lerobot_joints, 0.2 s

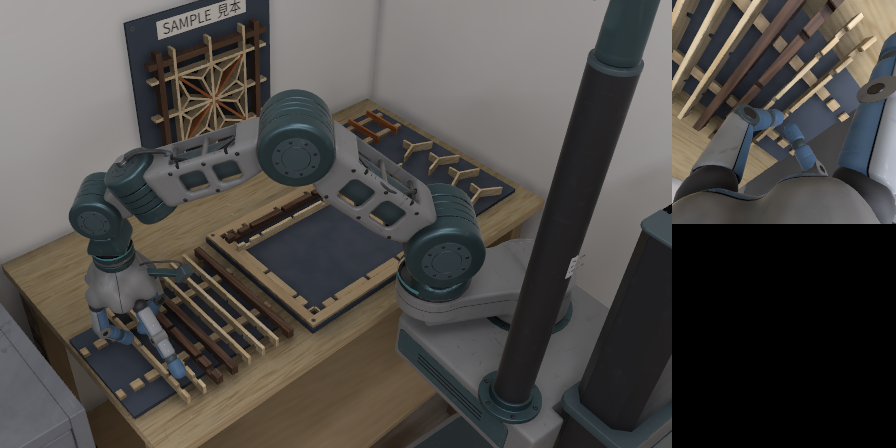R joints -66 11 44 77 4 61 -44, 400 523 854, 1 -6 -100, -10 99 -6, 8, tips 0 -14 158, 129 0 133, 0 13 158, -129 0 133. Torso joints 558. Base. Camera -408 785 1759, 59 -49 -64, -60 -80 5
{"j1.pos": -66.3, "j2.pos": 10.8, "j3.pos": 44.0, "j4.pos": 77.3, "j5.pos": 4.4, "j6.pos": 61.0, "j7.pos": -44.1, "grip.pos": 5, "thumb_x.pos": 0.0, "thumb_y.pos": -13.8, "thumb_z.pos": 157.5, "index_x.pos": 128.9, "index_y.pos": 0.0, "index_z.pos": 133.2, "middle_x.pos": 0.0, "middle_y.pos": 13.3, "middle_z.pos": 157.9, "ring_x.pos": -128.9, "ring_y.pos": 0.0, "ring_z.pos": 133.2, "t1.pos": 558.2, "forward.pos": 0.0, "left.pos": 0.0, "turn_left.pos": 0.0}

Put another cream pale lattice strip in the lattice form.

{"j1.pos": -66.3, "j2.pos": 10.7, "j3.pos": 44.3, "j4.pos": 77.8, "j5.pos": 4.4, "j6.pos": 60.1, "j7.pos": -44.5, "grip.pos": 5, "thumb_x.pos": 0.0, "thumb_y.pos": -13.8, "thumb_z.pos": 157.6, "index_x.pos": 128.4, "index_y.pos": 0.0, "index_z.pos": 132.7, "middle_x.pos": 0.0, "middle_y.pos": 12.4, "middle_z.pos": 157.9, "ring_x.pos": -128.4, "ring_y.pos": 0.0, "ring_z.pos": 132.7, "t1.pos": 558.2, "forward.pos": 0.1, "left.pos": 0.0, "turn_left.pos": 0.0}
